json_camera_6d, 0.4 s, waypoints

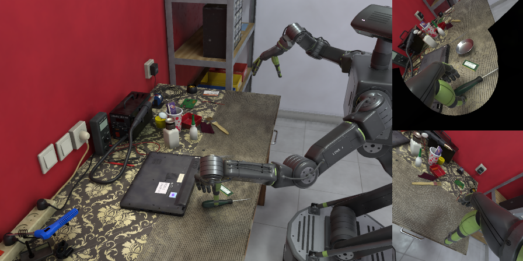R 327 -261 1694, 3 86 52, -96 -13 26, 96, tips 15 -12 123, 21 106 124, 4 106 125, -13 107 122, -28 104 102. L 61 219 1239, 10 85 52, 16 50 -85, 52, tips 15 -13 124, 21 -81 125, 4 -80 125, -12 -81 122, -28 -83 109. Camera 880, -2 -86 -52
{"right": {"position": [0.327, -0.261, 1.694], "rotation": [-0.286, 0.503, -0.816, -0.958, -0.126, 0.258], "gripper": 0.096, "thumb": [0.015, -0.012, 0.123], "index": [0.021, 0.106, 0.124], "middle": [0.004, 0.106, 0.125], "ring": [-0.013, 0.107, 0.122], "little": [-0.028, 0.104, 0.102]}, "left": {"position": [0.061, 0.219, 1.239], "rotation": [0.982, -0.167, 0.088, 0.161, 0.500, -0.851], "gripper": 0.052, "thumb": [0.015, -0.013, 0.124], "index": [0.021, -0.081, 0.125], "middle": [0.004, -0.080, 0.125], "ring": [-0.012, -0.081, 0.122], "little": [-0.028, -0.083, 0.109]}}

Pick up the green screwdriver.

{"right": {"position": [0.327, -0.261, 1.694], "rotation": [-0.285, 0.503, -0.816, -0.958, -0.127, 0.257], "gripper": 0.096, "thumb": [0.015, -0.012, 0.123], "index": [0.021, 0.106, 0.124], "middle": [0.004, 0.106, 0.125], "ring": [-0.013, 0.107, 0.122], "little": [-0.028, 0.104, 0.102]}, "left": {"position": [0.064, 0.235, 1.254], "rotation": [0.979, -0.168, 0.115, 0.185, 0.498, -0.847], "gripper": 0.053, "thumb": [0.015, -0.013, 0.124], "index": [0.021, -0.081, 0.125], "middle": [0.004, -0.080, 0.125], "ring": [-0.013, -0.082, 0.121], "little": [-0.028, -0.083, 0.109]}}
